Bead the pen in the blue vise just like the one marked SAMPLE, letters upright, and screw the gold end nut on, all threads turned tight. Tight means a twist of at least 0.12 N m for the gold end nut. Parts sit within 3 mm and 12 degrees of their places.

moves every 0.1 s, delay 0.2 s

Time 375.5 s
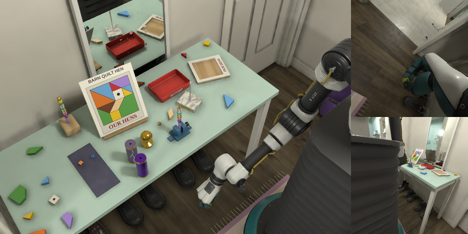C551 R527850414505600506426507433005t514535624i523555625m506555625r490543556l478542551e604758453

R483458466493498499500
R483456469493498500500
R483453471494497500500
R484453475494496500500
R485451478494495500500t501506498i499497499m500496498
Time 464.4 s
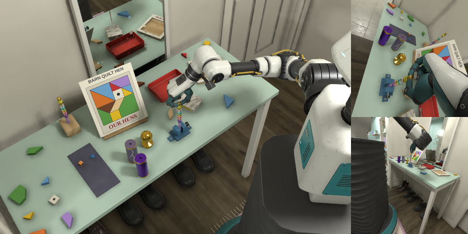C551 R499757473500600500404500473001t516535606i519557608m506545563r490543556l478542551e601727493

hold
R503500503500508501500
R503500503500516501500
R504500503500520500500
R503500503500520500500
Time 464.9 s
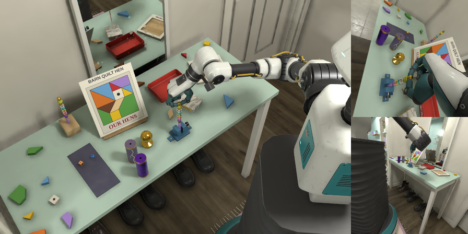C551 R499757473500600500401500484001t516535606i519557608m506545563r490543556l478542551e601730491

R503500503500520500500
R503500503500519500500t506521488i504480484
R503500503500512500500
hold
hold
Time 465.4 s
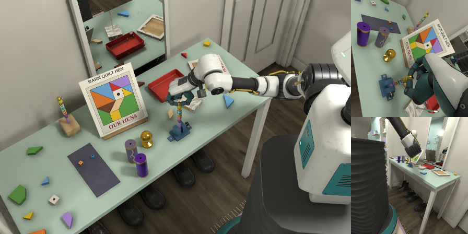C551 R499757473501600500401501516001t516535606i519557608m506545563r490543556l478542551e598742479

hold
hold
R503500503500508501500
R503500503500516501500
R503500502500521500500
R503500502500521500500
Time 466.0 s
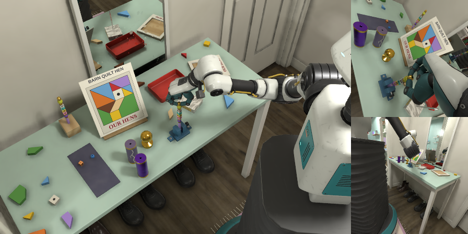C551 R499757473500600500403500523001t517535606i519557608m506545563r490543556l478542551e596746473

R503500502500521501500
R503500502500519501500
R503500502500512500500
hold
hold
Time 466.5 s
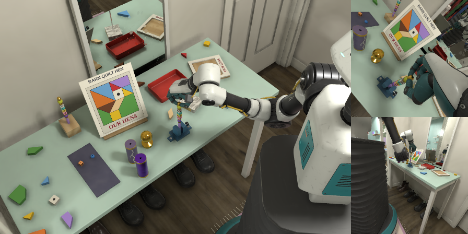C551 R499757473500600499417500555001t517535606i519557608m506545563r490543556l478542551e588754456

R503500503500508501500
R503500503500516501500
R502500502501520500500
R502500502501520500500
R502500502500520500500
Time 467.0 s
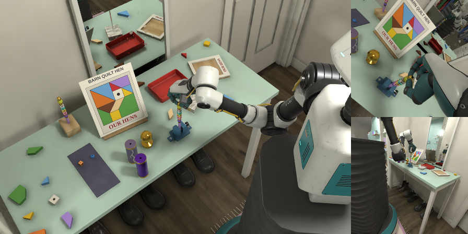C551 R499757473500600499427500568001t517535606i519557608m506545563r490543556l478542551e583755448

R503500503500519500500
R502500503500512500500
R502500502501505501500
hold
hold
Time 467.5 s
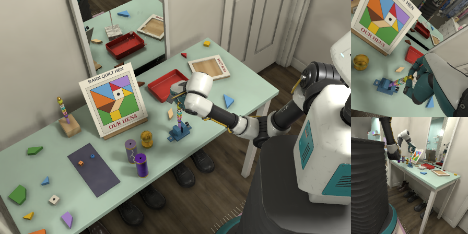C551 R499757473500600500449500586001t517535606i519557608m506545563r490543556l478542551e577756440

R502500503500507500500
R502500503500513500500
R502500502500516500500
R502500502500516501500
R502500502500516501500
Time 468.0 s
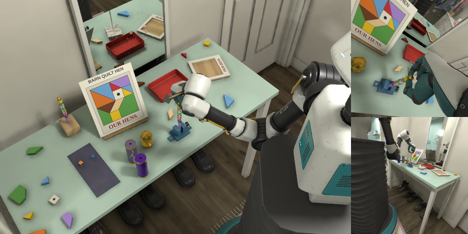C551 R499757473500600500459500591001t517535606i519557608m506545563r490543556l478542551e574755437

R502500502500515500500
R502500502500510500500
Rt506520489i505479483
hold
hold
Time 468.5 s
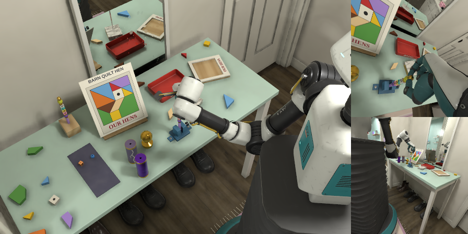C551 R499757473500600499481501598001t517535606i519557608m506545563r490543556l478542551e569754434

Rt502511495i502488493
Rt499500500i500499500
Rt498498500i499502500
Rt499496500i497504500
Rt499493500i498508499m500499503r500499502l500499501
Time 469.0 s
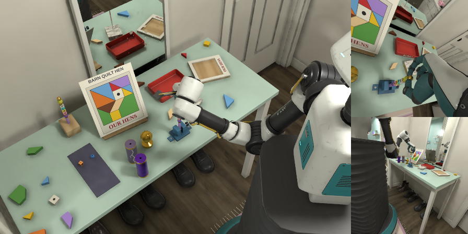C551 R499756473500600500482500598002t518534607i521557609m506545563r490543556l478542551e569754434

Rt500493500i499508498m500499506r500496504l500500503
Rt500498500i499505499r500499505l500499504
R501501502t500501500i499501500m500500506r500499503
Rm500500505r500501505l501498505
Ri500499500m500499505
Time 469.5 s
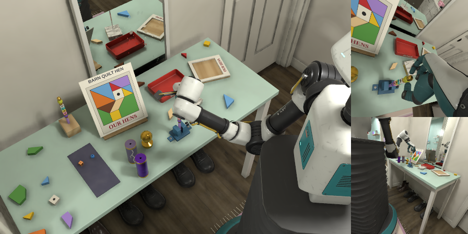C551 R499756473500600500481500598013t517527607i518566607m506544568r490541560l478541554e569754434

Rt500501500
Rr500500502l500500502
hold
Rr500499501
Rr500499501
R501502502
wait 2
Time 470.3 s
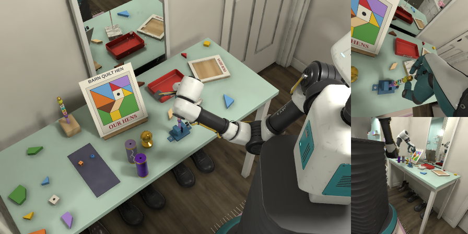C551 R499756473500600500481500598010t517529607i518565608m506543574r490540566l478539560e569754434

hold
R502501501500492500500
R502501501500484500500
R502501502500480500500
R502501502500480500500
R501502502500480500500
